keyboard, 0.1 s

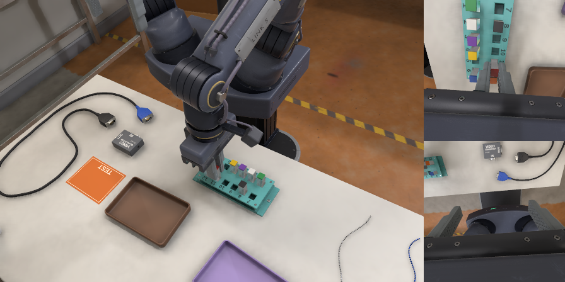R -216 337 612, 0 100 0, -82 0 57, 110. L -57 574 414, 1 100 1, -57 1 -82, 12. Camera 628, -8 76 65, 99 11 0

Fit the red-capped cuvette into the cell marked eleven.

L> a1 f2 x12
